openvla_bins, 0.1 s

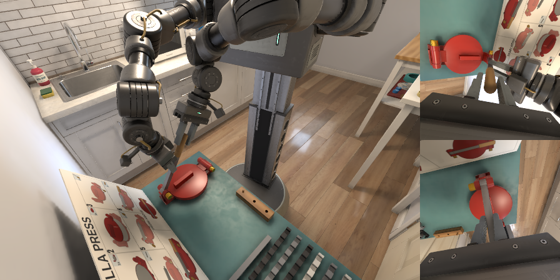R -130 90 640, 24 59 77, -69 -45 57, 16. L -88 3 621, -37 89 25, -65 -5 -76, 32. Base. Camera 627, -7 -74 -67

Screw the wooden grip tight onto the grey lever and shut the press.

128 128 128 128 128 128 1 128 128 128 144 90 116 73 128 128 128
